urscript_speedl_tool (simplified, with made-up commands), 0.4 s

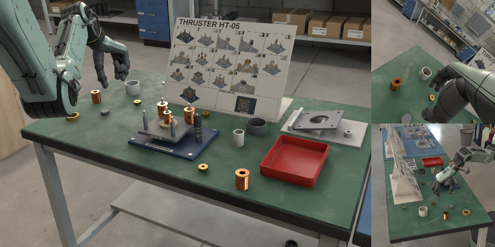R -265 452 1178, 0 100 -1, 51 0 86, 54, tips 20 19 149, 31 92 150, 8 93 150, -13 48 80. Base. Camera 565, -2 47 88, 100 5 0

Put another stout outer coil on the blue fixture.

speedl(in_tool([0.218, 0.026, 0.044, 0.00, 0.00, -0.02]), a=5)
rq_move(135)
set_thumb([0.000, 0.000, 0.000])
set_index([0.000, 0.000, 0.000])
set_middle([0.000, 0.000, 0.000])
set_ring([0.000, 0.000, 0.000])
set_base([0.000, 0.000, 0.000])
